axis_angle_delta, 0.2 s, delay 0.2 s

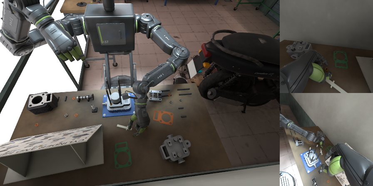R 429 -104 1140, -13 20 -97, 82 57 1, 11, tips 15 28 124, 16 64 126, 6 43 74, -10 40 66, -21 39 59. L 654 82 852, 29 -49 -82, -87 -50 -1, 14, tips 15 -26 125, 15 -67 125, 6 -43 74, -10 -40 67, -21 -39 60. Base. Camera 856 76 1498, -55 9 -83, 11 99 3

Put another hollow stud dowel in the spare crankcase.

right position: 0.0 0.0 0.0; rotation: -0.98 0.21 -0.04 0.1; gripper: 1.1; thumb: 0.0 0.0 0.0; index: 0.0 0.0 0.0; middle: 0.0 0.0 0.0; little: 0.0 0.0 0.0
left position: 0.1 0.2 0.0; gripper: 1.4; thumb: 0.0 0.0 0.0; index: 0.0 0.0 0.0; middle: 0.0 0.0 -0.1; ring: 0.0 0.0 0.0; little: 0.0 0.0 0.0
base: 0.0 0.0 0.0
